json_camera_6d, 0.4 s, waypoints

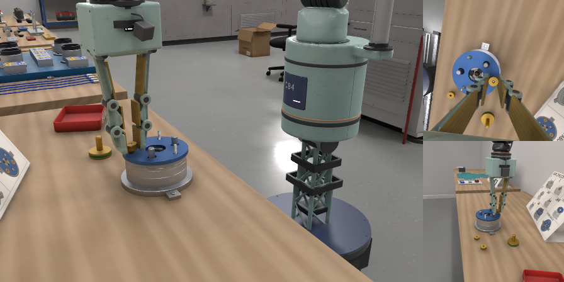R -153 -6 775, 1 93 37, -83 22 -52, 24. Camera 1231, -1 -93 -37
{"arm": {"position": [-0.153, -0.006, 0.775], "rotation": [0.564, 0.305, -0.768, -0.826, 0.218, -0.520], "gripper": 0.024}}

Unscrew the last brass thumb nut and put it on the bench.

{"arm": {"position": [-0.153, -0.007, 0.775], "rotation": [0.951, 0.110, -0.288, -0.308, 0.358, -0.882], "gripper": 0.015}}
